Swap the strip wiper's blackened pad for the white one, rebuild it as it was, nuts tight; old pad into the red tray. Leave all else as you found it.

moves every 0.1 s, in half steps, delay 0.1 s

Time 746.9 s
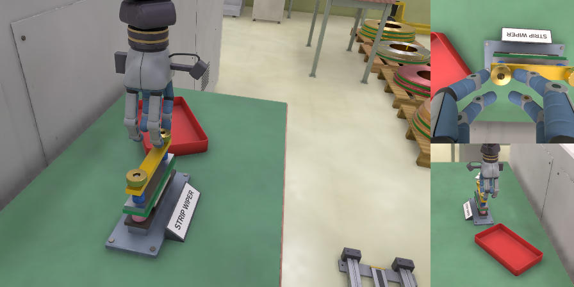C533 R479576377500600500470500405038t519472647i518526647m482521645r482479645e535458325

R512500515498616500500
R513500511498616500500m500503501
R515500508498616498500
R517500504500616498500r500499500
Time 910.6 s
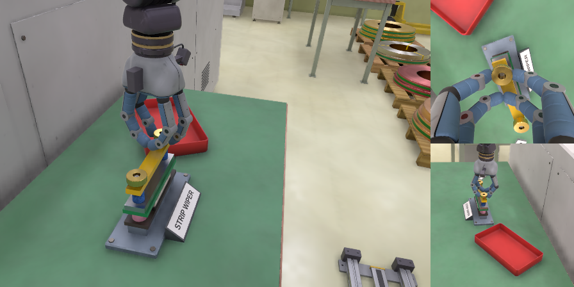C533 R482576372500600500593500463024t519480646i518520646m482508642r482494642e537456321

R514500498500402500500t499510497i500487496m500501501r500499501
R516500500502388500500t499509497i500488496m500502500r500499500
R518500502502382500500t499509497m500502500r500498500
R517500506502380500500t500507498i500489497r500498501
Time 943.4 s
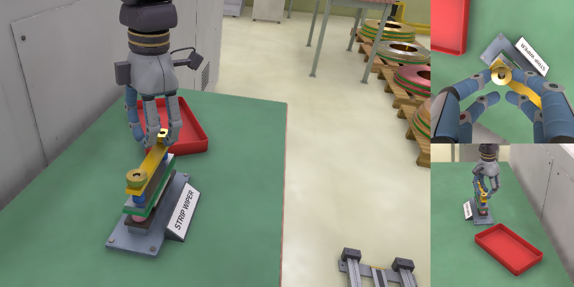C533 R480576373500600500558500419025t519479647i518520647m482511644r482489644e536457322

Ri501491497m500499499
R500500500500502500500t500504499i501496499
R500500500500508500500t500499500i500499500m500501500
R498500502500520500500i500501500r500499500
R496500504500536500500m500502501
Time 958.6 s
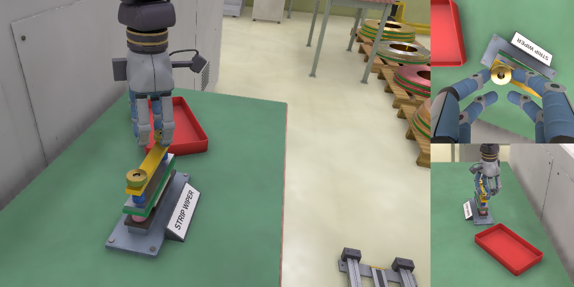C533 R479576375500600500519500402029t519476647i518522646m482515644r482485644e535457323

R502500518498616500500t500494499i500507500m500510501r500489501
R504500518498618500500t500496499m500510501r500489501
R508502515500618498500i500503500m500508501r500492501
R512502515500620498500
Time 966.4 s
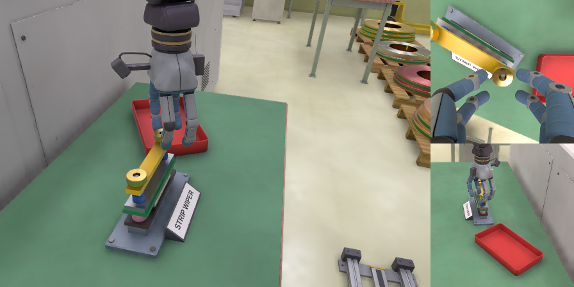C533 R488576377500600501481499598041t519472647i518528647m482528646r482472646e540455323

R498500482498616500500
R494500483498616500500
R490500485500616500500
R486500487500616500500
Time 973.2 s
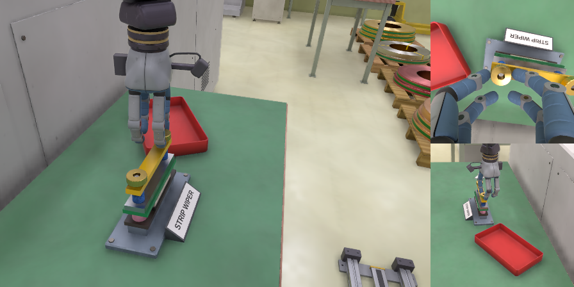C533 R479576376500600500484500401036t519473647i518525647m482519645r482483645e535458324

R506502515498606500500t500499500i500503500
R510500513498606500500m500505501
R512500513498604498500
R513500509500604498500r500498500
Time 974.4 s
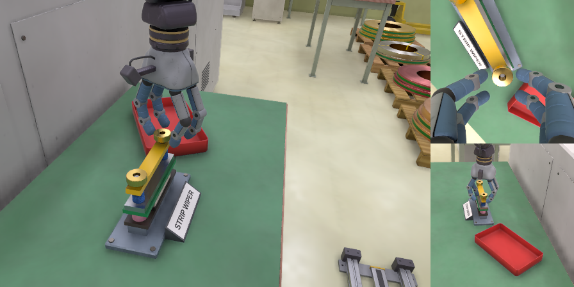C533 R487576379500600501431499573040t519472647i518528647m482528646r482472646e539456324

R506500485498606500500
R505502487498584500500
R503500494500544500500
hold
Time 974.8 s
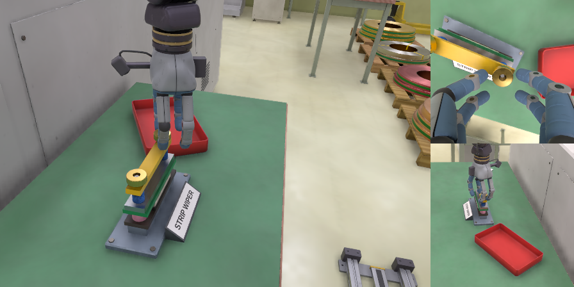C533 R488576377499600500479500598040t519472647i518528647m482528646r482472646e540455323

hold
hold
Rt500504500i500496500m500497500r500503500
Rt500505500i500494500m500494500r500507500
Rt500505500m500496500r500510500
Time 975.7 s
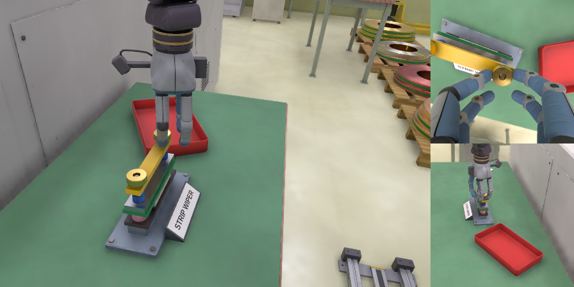C533 R488576377499600500481500598027t519479647i518522647m482521646r482480647e540455323

Rt500505498i500490497m500494498r500507498
Rt500510496i500484494m500489496r500512495
Rt500512495i500481493m500486495r500515494
R500500500500494500500
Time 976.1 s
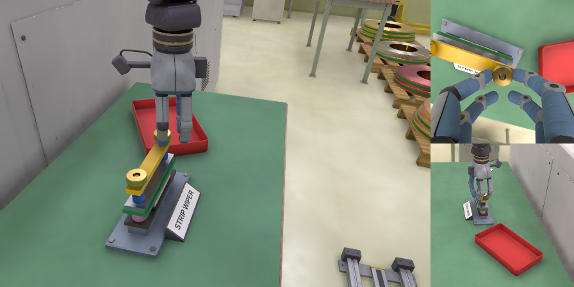C533 R488576377500600500481500598024t519481646i518521647m482511643r482491643e540455323

R498500502500486500500t500512496i500481493m500493498
R498500504500470500500t499511497i500482494m500498500r500502500
R497500508500450500500t499510497i500483495m500499500r500500501
R495500511500426500500t499509497i500485495m500501500r500499501
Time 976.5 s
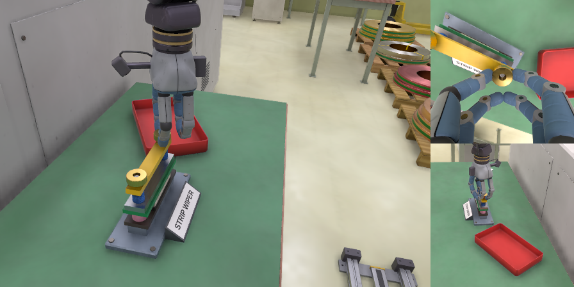C533 R487576377499600500462500592024t519481647i518521647m482508643r482494642e540456324

R493500513502408500500t499507497i500488496m500504501r500497501
R491500513502396500500t499506498i500491498m500506502r500495502
R487500510502392500500t499505498i500493498m500507502r500494502
R485500506500390500500t499506498i500492498m500503501r500496501
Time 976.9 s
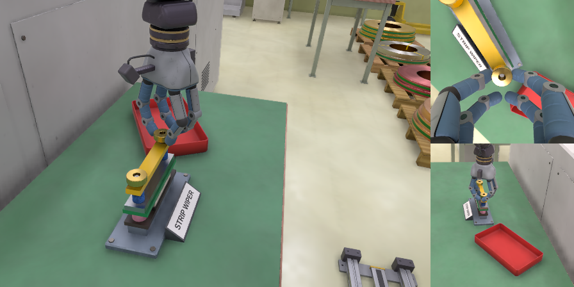C533 R486576379500600500417500556025t519480647i518521647m482512644r482491644e539457325

R485500506500390500500t500508498i500490497m500499500r500501500
R484500500502392500500t500510497i500487496m500495499r500504499
R484500500502392500500t500511496i500485495m500493498r500507498
R484500498502392502500i500486495m500496498r500504498
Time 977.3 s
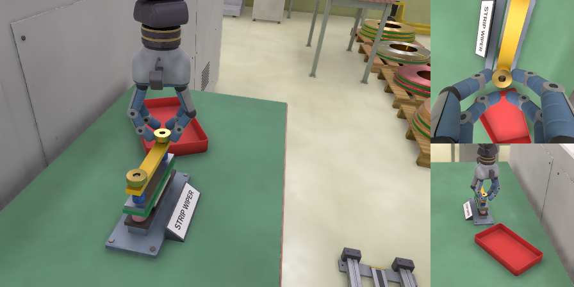C533 R482576380500600500403500474024t519480647i518520647m482511644r482492643e537458326

R483500494500392500500t499507497i500490497m500502500r500498500
R485498492502392502500t499506498i500492498m500505502r500495502
R485500490502390502500t498506498i500493498m500506502r500494502
R492498485500390500500t499508498i501491498m500502501r500499501
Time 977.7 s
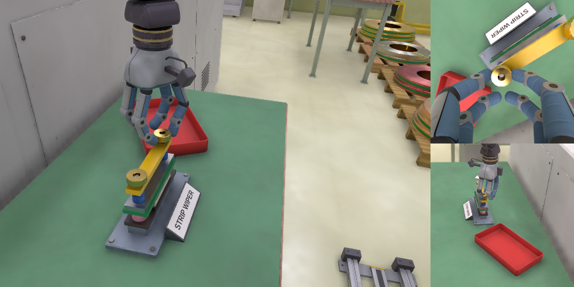C533 R480576378500600500448500415025t519479647i518520647m482513644r482489644e536458325

R492500485500392500500t499510497i501488496m500497499r500503499
R498500482500392500500t500512496i501487495m500494498r500505498
R500500482502392502500t499511496m500496498
R500500484502400502500t499510497i501489497m500499500r500501500
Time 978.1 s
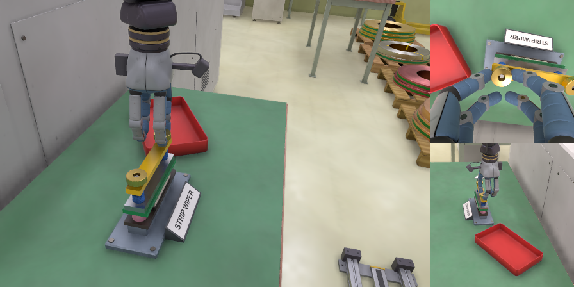C533 R479576375500600500511500401024t519480647i518520647m482510643r482492643e535458324

R505500487500420500500t499508498i501492498m500504501r500497501
R503500492500446500500i501492498
R499500494500474500500i501492498r500497501
Rt499507498i501493498m500502501r500497501
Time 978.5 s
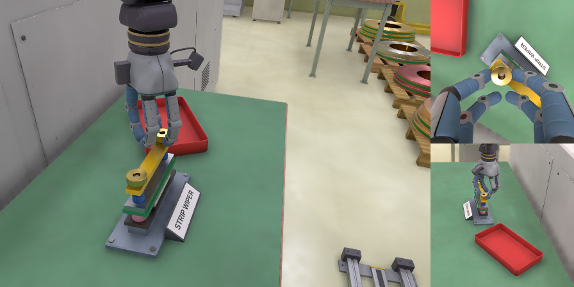C533 R480576373500600500558500418025t519479647i518520647m482513644r482490644e536457322

R500500500i501494498m500502501
Ri501494498
R500500500500504500500t500504499i500497499m500501500
R500500500500508500500t501500500i500499500m500499500r500501500
R498500502500520500500t500499500i500501500m500499499
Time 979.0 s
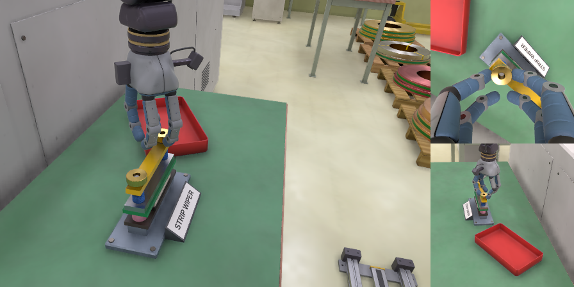C533 R480576373500600500556500417026t519479647i518520647m482514645r482488644e536457322

R496500504500536500500m500500499r500500499
R497500508500560500500t500499500i500501500m500501500r500499500
R498500514498588500500i500501500m500502500r500498500
R500500516498608500500t500495500i500505500m500506501r500494501
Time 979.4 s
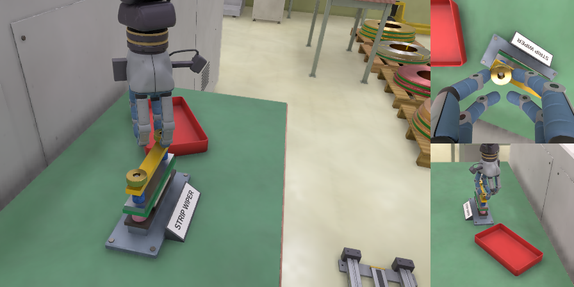C533 R479576375500600500519500402029t519477648i518522647m482514644r482488644e536457323

R500500518498614500500t500493499i500507500m500511502r500487502
R504500516500616500500t500495499m500511502r500486502
R508502517500616498500t500499499
R512500513498616498500m500505501r500494501
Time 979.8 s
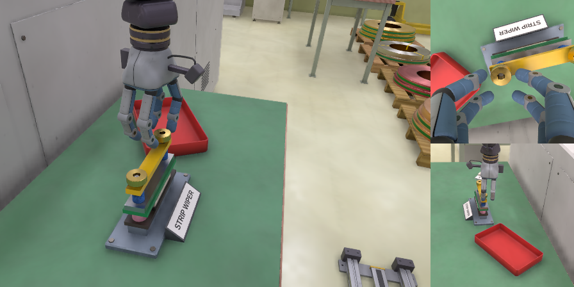C533 R480576378500600500442500418041t519471647i518528647m482525646r482475646e535458325

R514500513498616500500
R515500508500616500500r500498500
R517502506500616500500
R518500502500616500500m500501500r500499500
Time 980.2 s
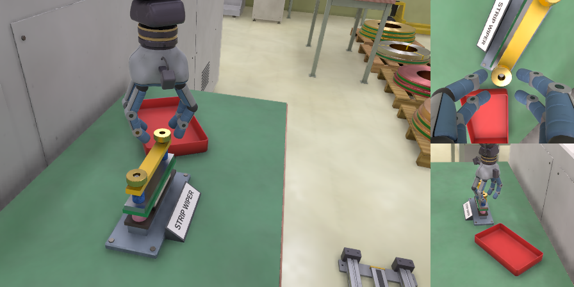C533 R483576380500600500401500486041t519472647i518529647m482527647r482473646e537458326

R518500498498616500500
R515500494498616500500
R515500492498616500500
R513500488500616500500
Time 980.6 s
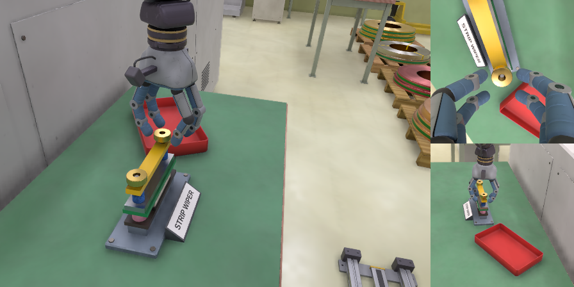C533 R486576379500600500422500562041t519472647i518529647m482528647r482472646e539457325

R511500487500616500500
R506500483498616498500
R504500481498616500500
R500500482498616500500
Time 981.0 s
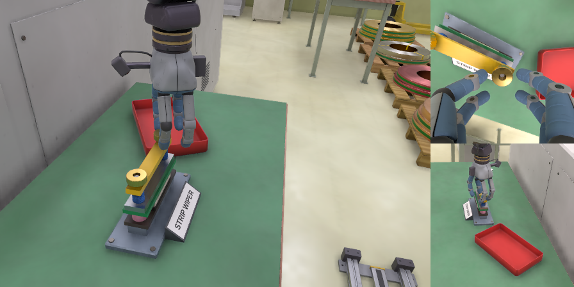C533 R487576377500600500481500598041t519472647i518529647m482528647r482472646e540456323

R498500482500616500500
R494502485498616498500
R490500485498616500500
R486500487500616500500
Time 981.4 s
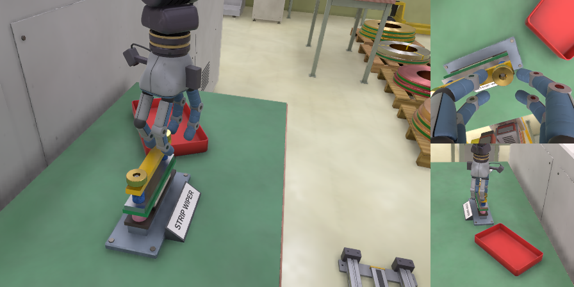C533 R487576373500600500566500575041t519472647i518529647m482528647r482472646e540455321

R485500490500616500500
R483500494498616500500
R484500498498616500500
R482500500498616498500
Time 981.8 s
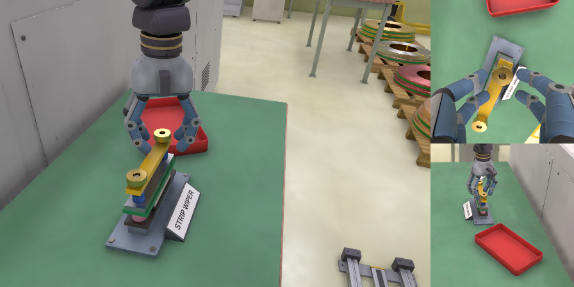C533 R483576371500600500600500503041t519472647i518529647m482528647r482472646e538455321

R484500504500616498500
R486500504500592500500
R494500503500548500500
hold
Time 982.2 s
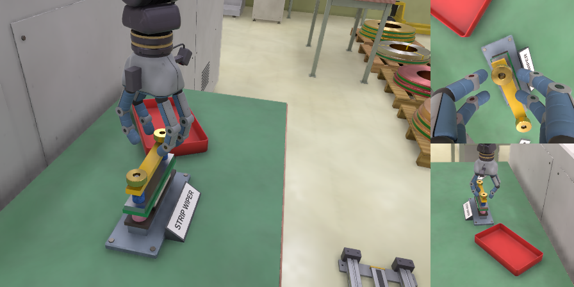C533 R481576372500600500584500445041t519472647i518529647m482528647r482472646e537456321

hold
R500500500
Rt500503500i500495499m500497500r500503500
Rt500507500i500494499m500493500r500507500
Rt500505500i500494500m500495500r500505500
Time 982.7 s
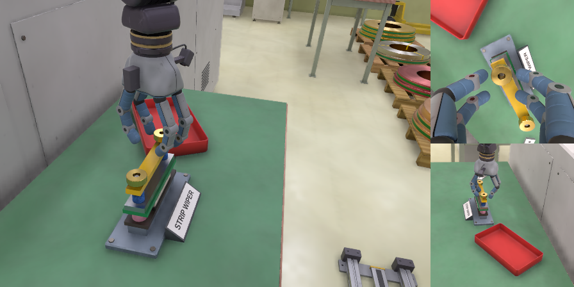C533 R481576372500600500583500445035t519475647i518525646m482526647r482474646e537456322

Rt500505500i500495500m500495500r500505500
Rt500505500i500496500m500495500r500505500
Rt499501500i500499500m500499500r500501500
Rt499505498i500493498m500494498r500506498
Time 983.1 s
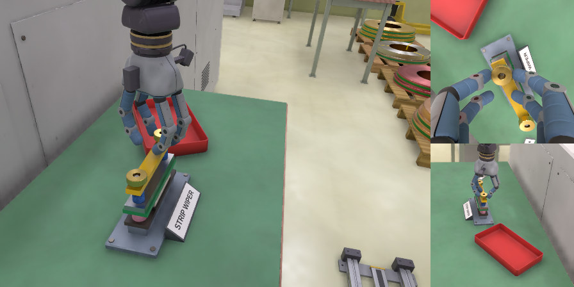C533 R481576372500600500583500445027t519479647i518522647m482520647r482480646e537456322

Rt500509497i500487496m500489496r500511496
Rt500511496i500483494m500485495r500514495
Ri500485494m500489496
R500500500500496500500t500513496i500483494m500492497r500508497
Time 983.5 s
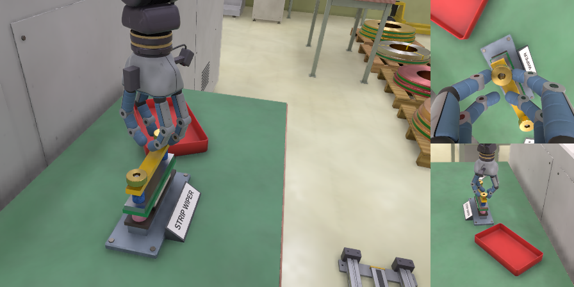C533 R481576372500600500583500445025t518479646i518520646m482509643r482491643e537456322

R502500498500486500500m500496499r500504499
R504500498500470500500
R508500497500450500500
R512500497500426500500t500511496i500484495m500499500r500501500
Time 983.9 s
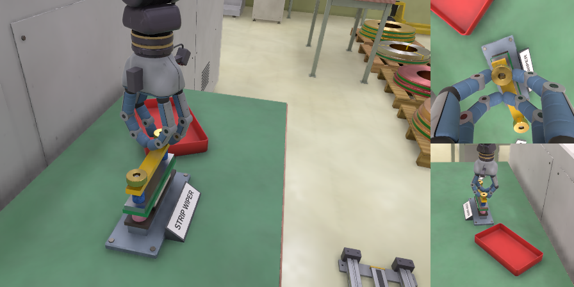C533 R481576372500600500590500457024t519480646i518520646m482506642r482493642e537456321

R514500498500402502500t499510497i500486496m500501500r500500501
R516500500502388502500t499509497i500487496r500499500
R518500502502382500500t499508497i500488496m500502500r500498500
R517498506502380500500t500507498i500489497m500503501r500497501
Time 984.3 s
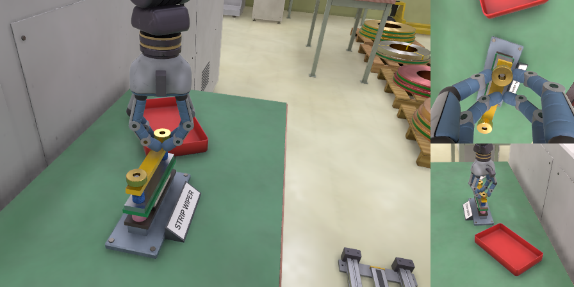C533 R485576371500600500594500534025t519480647i518521647m482508642r482492643e539455321

R514498513500380500500t500507498i500490497
R510500517500380500500t500508498i500486496m500500501r500500501
R508500517502382500500i500487496m500499500r500501500
R508500515502382500500m500499500
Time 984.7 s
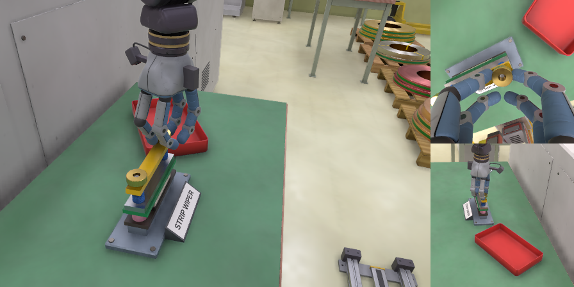C533 R487576374500600500548500588024t520480647i518520647m482510643r482490644e540455322

R502500516500382500500t499506498i500491498m500503501r500497501
R498500516500380500500t499505498i500492497m500504501r500496501
R498500516500380500500t499504498i500493498m500505501r500495501
R492500515502380500500t499503499i500494498m500504501r500496501
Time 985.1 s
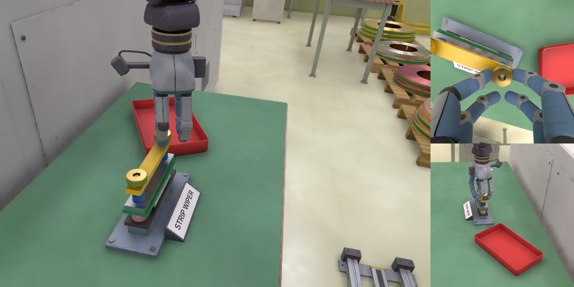C533 R487576378500600500458500591025t519480647i518521647m482512644r482488644e540456324

R489500513502382500500t499505498i500491497m500501500r500499500
R485500512500382500500m500499500r500501500
R485500508500382500500
R483498506500380502500t500507498i500489497m500497499r500503499
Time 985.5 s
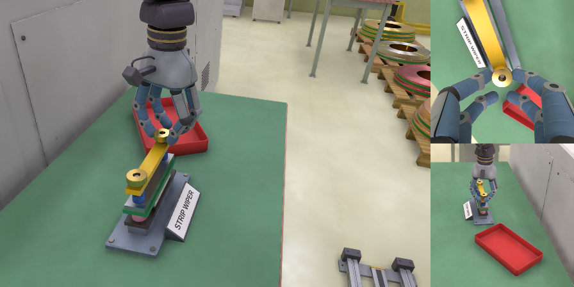C533 R485576380500600500405500531025t519479647i518520646m482513644r482487645e538457325

R482498500502380502500t500506498i500492498m500499500r500501500
R482500498502382500500t500507498i500491498m500499500
R483500494502382500500i500493498
R485500492500382500500i500492498
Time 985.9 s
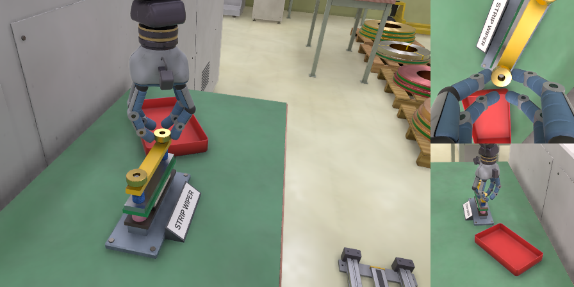C533 R481576379500600500413500451024t519479647i518520646m482512644r482488645e536458325

R485500490500380502500i500491497m500499499r500501499
R490500485500380500500t499506498i500492498m500501500r500499500
R492498483502382502500t499507498r500500499
R496500482502382500500i500493498r500499501
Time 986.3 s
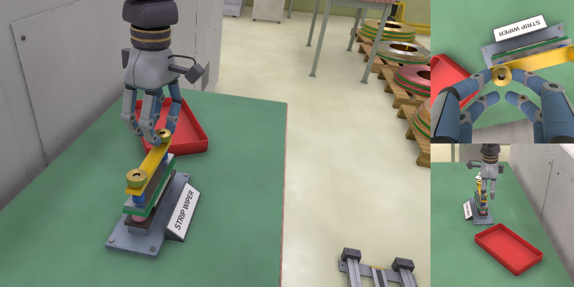C533 R479576377500600500478500403025t519479647i518520647m482512644r482488644e535458324

R500500482502382500500
R500500484500394500500t499508498i500490497m500498500r500501500
R505500487500416500500t500506498i500492497m500500501r500500499
R503500492500444500500i500491497r500501499
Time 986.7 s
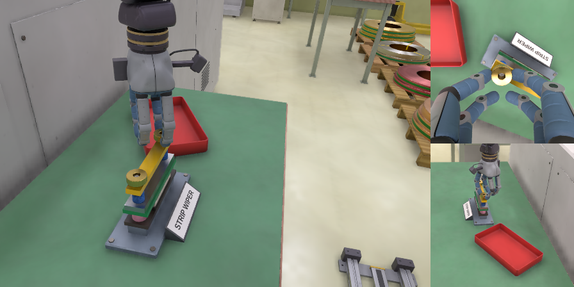C533 R479576374500600500548500412025t519479647i518520647m482512644r482488644e536457323

Ri500493497m500502500r500498500
R502500498500492500500i500494498r500498501
Ri500492498m500500499r500499501
Rt499508497i500489497m500497499r500503499
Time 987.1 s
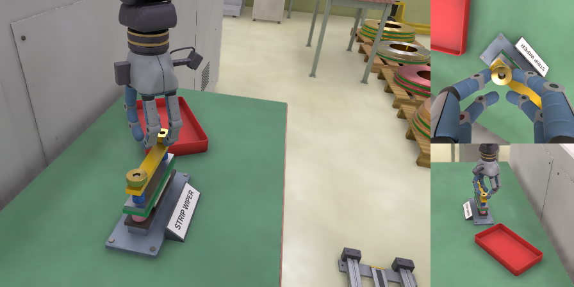C533 R480576373500600500558500419025t519479647i518520646m482513644r482486645e536457322

R500500500500504500500t500504499i500495499m500498500r500502500
R498500502500510500500t500501500i500501500m500500501r500500499
R498500502500520500500t500499500m500502501r500498500
R496500504500534500500i500501500m500503500r500497500
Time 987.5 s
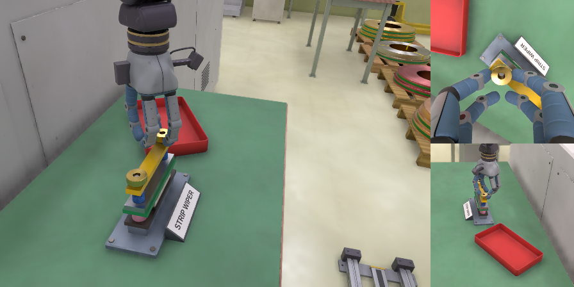C533 R479576373500600500554500416026t519479647i518521647m482512645r482488644e536457322

R497500508500560500500t500499500i500501500m500503500
R498500514498588500500t500499500i500502500m500503500r500497501
R500500516498608500500t500495500i500505500m500506501r500494501
R500500518500616500500t500493499i500507499m500511501r500489501
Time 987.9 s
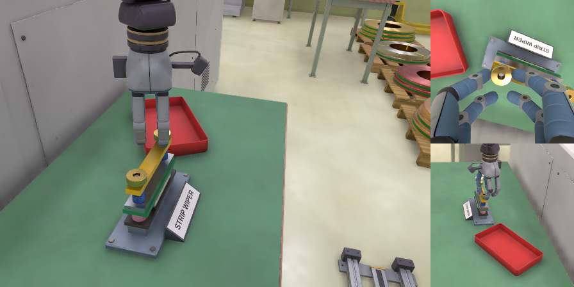C533 R479576376500600500500500400031t519476647i518523647m482516645r482484645e535458324

R504500516500618500500t500496500i500505500m500511502r500489502
R508500515500616500500m500509501
R512500515498616500500r500495501
R514502513498616500500
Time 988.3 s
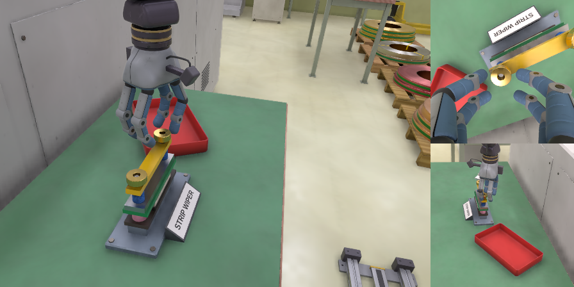C533 R480576379500600500434500425040t519472647i518528647m482526646r482474646e536458325

R515502508498618500500
R517500504500616500500
R518500502500616498500
R518500498498616498500
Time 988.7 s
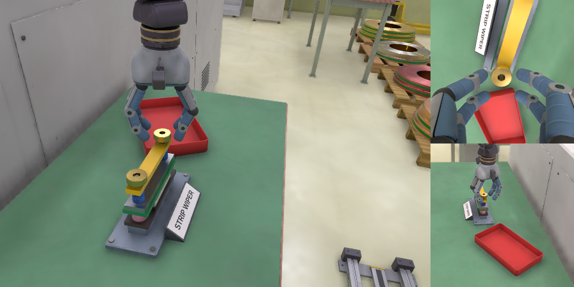C533 R484576380500600500400500507040t519472647i518528647m482528646r482472646e537458326

R515500494498618500500
R515498490500618500500
R513500488500616500500
R511500487500616500500
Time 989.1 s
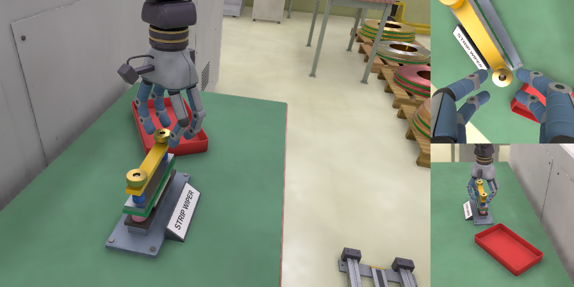C533 R487576379500600500437500578040t519472647i518528647m482528646r482472646e539456324

R507500487498592500500
R503500492498550500500
hold
hold
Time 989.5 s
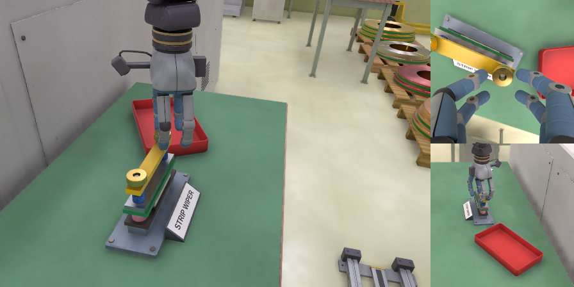C533 R488576377500600500475500597040t519472647i518528647m482528646r482472646e540455323

hold
Rt499505499i500496500m500497500r500503500
Rt499506499i500495500m500494500r500507500
Rt500506500i500495500m500496500r500505500
Rt500505500i500495500m500496500r500505500
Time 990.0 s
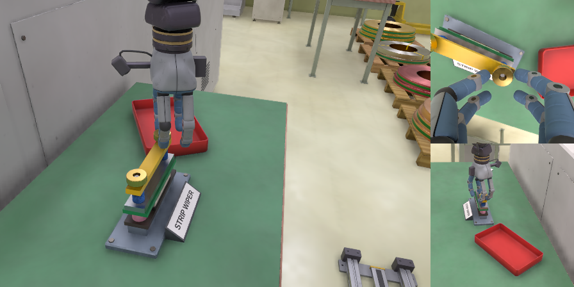C533 R488576377500600500474500597031t518477646i518524647m482523646r482477646e540455323

Rt500504500i500495500m500496500r500505500
Rt500503500i500495500m500496500
Rt500501500i500498499m500500501r500501500
Rt500505498i500492497m500495498r500505498
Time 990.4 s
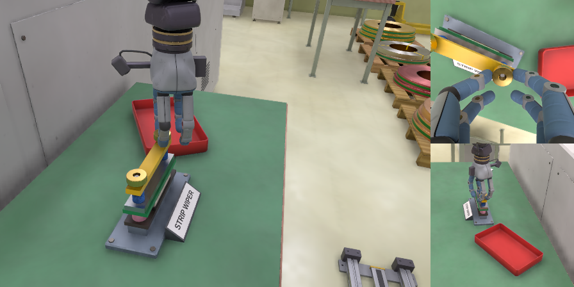C533 R488576377500600500474500597027t518480647i518522647m482520647r482481646e540455323

Rt500510497i500486495m500489496r500511496
Rt500512495i500482493m500485494r500515494
R500500502500494500500t500511496r500511496
R500500502502486500500t500512496i500481494m500493498r500507498
R498500504502468500500
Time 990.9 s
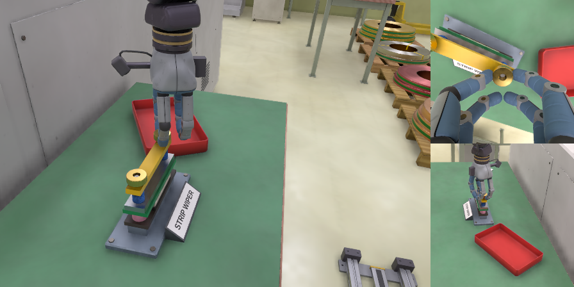C533 R488576377500600500472500596024t519481646i518521646m482508641r482494641e540456323

R497500506500450500500m500498500r500502500
R495500511500428500500t500511497i500483495m500499500r500501500
R493500513500410500500t499509497i500487496m500502501r500498501
R489500511502398500500t499507497i500490497m500504501r500496501
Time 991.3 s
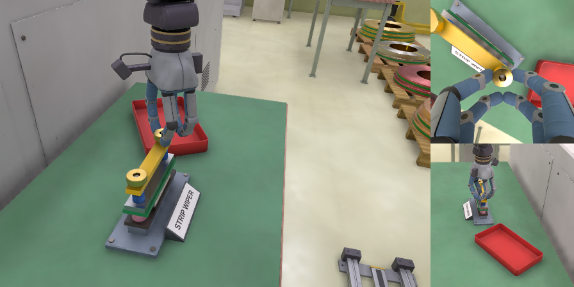C533 R487576378500600500444500583024t519481647i518521647m482508642r482494642e539456324

R485500508502394500500t499506498i500492498m500506502r500494502
R485500508502394500500t499505498i500494498m500507502r500493502
R485500508500394500500i500493498m500504501r500496501
R484500502500394500500t499507498i501491497m500501500r500499500
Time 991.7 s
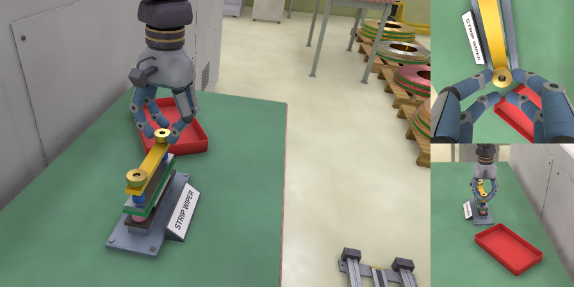C533 R484576380500600500401500516025t519480647i518521647m482514644r482488644e537458326

R484498498500394502500t499511496i501488496m500495498r500505498
R483500494500394502500t500514495i501484494m500491496r500509496
R485500492502394502500i501483494m500491497r500509497
R485498492502394502500i501485495
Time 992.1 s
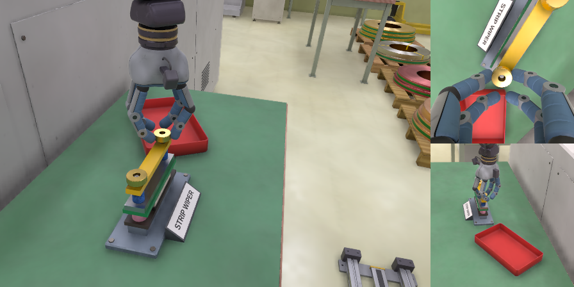C533 R481576379500600499416500445023t520480647i518519646m482509642r482492642e536458325

R486498487502394500500t498513496i501486496m500499500r500501500
R490500487502394500500t498511496i501487496m500500501r500499500
R492500485502394500500t498510497i501490497m500502501r500497501
R498500482500394500500t499508498i501492498m500504502r500496502
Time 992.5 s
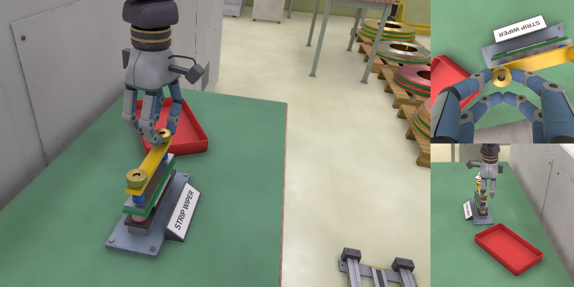C533 R479576377500600500475500403024t519480647i518520647m482508643r482493642e535458324

R500500482500392500500i501493498m500505502r500495502
R500500484500402502500t499507498i501495499m500505502r500495502
R503500488500420500500t499506498i502496499m500505501r500495501
R503500492500448500500t499506498i502496499m500504501r500496501
